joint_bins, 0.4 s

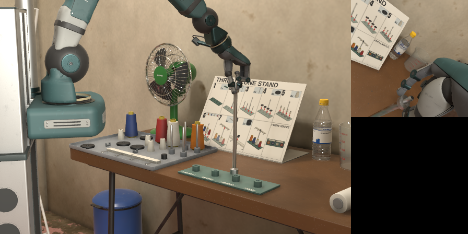R joints -12 14 119 10 0, 561 118 1024, 0 0 -100, 98 20 0, 3, tips 3 33 124, 29 57 125, 7 45 69. Torso joints 643. Base. Camera 114 -1384 1233, 17 97 -19, 99 -17 0

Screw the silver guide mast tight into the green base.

128 128 128 128 128 0 137 132 128 124 121 126 128 128 128 128 128 128 128
